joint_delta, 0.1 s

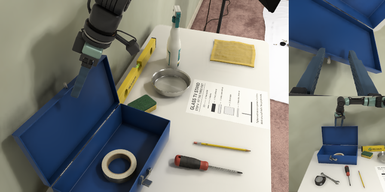R joints 41 84 -84 89 59 -89 80, 624 -21 294, 38 -20 -90, 54 84 4, 46. Torso joints 637. Camera 748 497 711, -39 -64 -67, -85 52 0

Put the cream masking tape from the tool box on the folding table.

R472491489526487473572500
